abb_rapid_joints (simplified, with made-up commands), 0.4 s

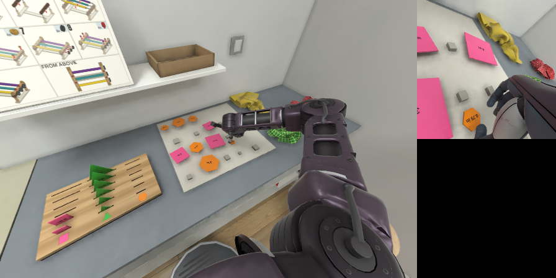R joints 90 63 -115 101 -133 76 -67, 491 -377 40, -1 1 -100, 49 -87 -1, 18, tips 13 17 90, 14 59 91, 5 37 63, -8 34 55, -18 32 50. Torso joints 636. Base. Head -28 47. Camera 122 -40 557, 60 -32 -73, -47 -88 0
MoveAbsJ [89.6,63.0,-115.3,101.1,-132.7,75.6,-67.1], v10, fine, tool0;
g_MoveTo 18.0;
Set_thumb [13.5,17.1,90.2];
Set_index [14.0,58.9,91.2];
Set_middle [5.3,36.6,62.6];
Set_ring [-7.9,33.6,54.9];
Set_little [-18.3,32.5,49.6];
Set_torso [636.1];
Set_base [0.0,0.0,0.0];
Set_head [-28.0,46.9];

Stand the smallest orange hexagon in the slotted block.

MoveAbsJ [88.6,61.4,-115.3,99.3,-132.8,76.1,-65.6], v20, fine, tool0;
g_MoveTo 17.2;
Set_thumb [13.5,18.0,90.4];
Set_index [14.0,59.9,91.2];
Set_middle [5.3,36.5,61.9];
Set_ring [-8.9,33.6,55.0];
Set_little [-17.2,32.5,50.5];
Set_base [0.0,-0.1,0.0];
Set_head [-28.1,46.9];
